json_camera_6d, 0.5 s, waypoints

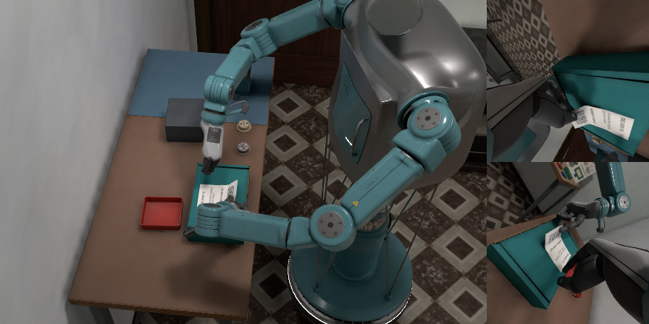R -100 15 1626, -27 61 74, 1 77 -63, 3, tips 15 33 124, 16 60 126, 6 43 74. L -26 103 1574, -13 -47 87, -79 -48 -38, 0, tips 15 -39 124, 17 -48 125, 6 -45 62. Base. Camera 2213, 0 -63 -77
{"right": {"position": [-0.100, 0.015, 1.626], "rotation": [0.962, 0.164, 0.219, 0.012, 0.774, -0.633], "gripper": 0.003, "thumb": [0.015, 0.033, 0.124], "index": [0.016, 0.060, 0.126], "middle": [0.006, 0.043, 0.074]}, "left": {"position": [-0.026, 0.103, 1.574], "rotation": [-0.599, 0.738, 0.312, -0.791, -0.483, -0.377], "gripper": 0.000, "thumb": [0.015, -0.039, 0.124], "index": [0.017, -0.048, 0.125], "middle": [0.006, -0.045, 0.062]}, "base": [0.000, 0.000, 0.000]}

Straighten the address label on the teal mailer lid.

{"right": {"position": [-0.101, 0.033, 1.618], "rotation": [0.961, 0.165, 0.220, 0.012, 0.773, -0.634], "gripper": 0.004, "thumb": [0.015, 0.033, 0.124], "index": [0.016, 0.060, 0.126], "middle": [0.006, 0.043, 0.075]}, "left": {"position": [-0.026, 0.102, 1.574], "rotation": [-0.599, 0.738, 0.311, -0.790, -0.483, -0.377], "gripper": 0.000, "thumb": [0.019, -0.054, 0.118], "index": [0.018, -0.043, 0.123], "middle": [0.006, -0.045, 0.062]}, "base": [0.000, 0.000, 0.000]}
